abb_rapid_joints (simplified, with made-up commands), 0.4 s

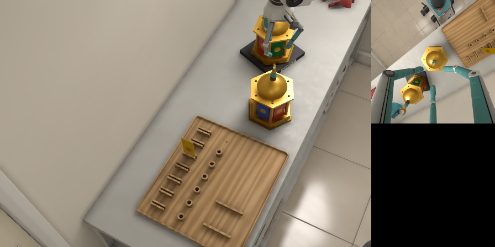R joints 110 74 -97 111 97 -102 19, 485 -452 1207, -2 -7 -100, 95 31 -4, 60, tips 0 -37 199, 32 18 199, -31 18 199. Torso joints 503. Base. Camera 268 535 2274, 28 -48 -83, -91 -40 -8
MoveAbsJ [110.1,73.9,-97.4,111.4,96.8,-102.3,19.0], v10, fine, tool0;
g_MoveTo 59.7;
Set_thumb [0.0,-36.6,199.4];
Set_index [31.6,17.8,199.4];
Set_middle [-31.1,17.8,199.2];
Set_torso [503.5];
Set_base [0.0,0.0,0.0];

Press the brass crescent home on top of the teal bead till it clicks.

Stop;
